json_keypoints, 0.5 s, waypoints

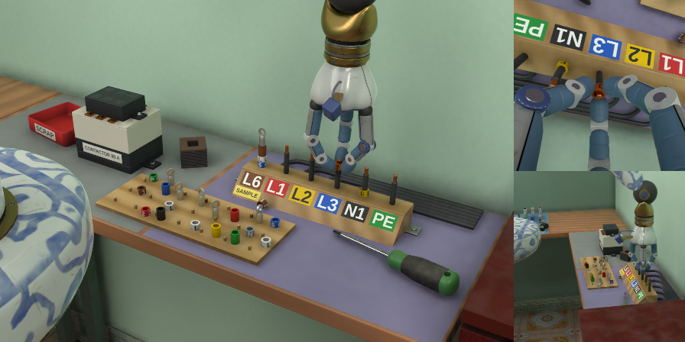R 587 -111 795, 0 0 -100, 14 99 0, 11, tips 0 -14 147, 11 6 147, -12 7 147. Base. Camera -151 -544 1243, 69 54 -48, 62 -78 1
{"arm": {"points": [587.8, -110.7, 915.3, 585.1, -126.3, 795.4, 589.4, -95.9, 795.2], "thumb": [0.0, -13.8, 146.9], "index": [10.9, 6.2, 146.9], "middle": [-12.0, 6.8, 147.5]}, "base": [0.0, 0.0, 0.000]}

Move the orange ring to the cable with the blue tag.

{"arm": {"points": [587.9, -110.8, 915.5, 585.9, -121.0, 795.5, 588.7, -101.2, 795.5], "thumb": [0.0, -4.9, 142.6], "index": [1.0, 0.4, 140.7], "middle": [-0.5, 0.3, 140.9]}, "base": [0.2, 0.0, 0.000]}
